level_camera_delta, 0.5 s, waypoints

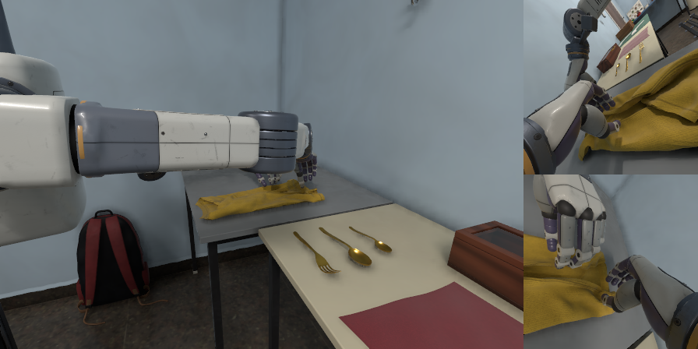R 136 299 854, 18 98 13, 16 -16 97, 25, tips 15 27 124, 21 67 125, 4 67 125, -13 67 122, -27 69 110. L 21 309 875, 35 90 -26, -59 42 68, 29, tips 15 -24 124, 21 -69 126, 4 -69 125, -13 -69 121, -27 -71 109. Camera 1142, 0 31 95, 100 0 0

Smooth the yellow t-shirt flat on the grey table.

R473459397512531506501t500500500i500500500m500501500r500500500l500500500 L585465601521482515499t500500500i500500500m500499500r500500500l500500500
